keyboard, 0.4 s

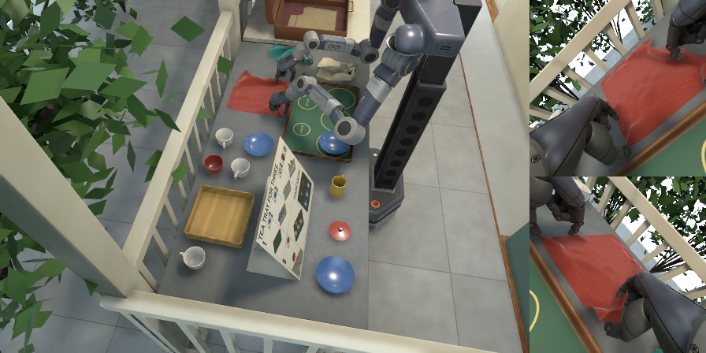R 98 1233 1447, -4 100 0, -98 -4 -18, 33, tips 15 14 124, 15 80 125, 7 44 74, -10 40 66, -21 39 60. L 63 1234 1242, -3 100 1, 94 3 -33, 34, tips 15 -14 124, 15 -80 126, 6 -44 74, -10 -40 66, -22 -39 59. Base. Camera 1270, 0 82 57, 100 0 0

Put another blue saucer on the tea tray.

R> a1 r6 s2 z2 thumb 0 -2 0 index 0 2 0 L> a1 r6 s3 q1 z2 thumb 0 2 0 index 0 -2 0
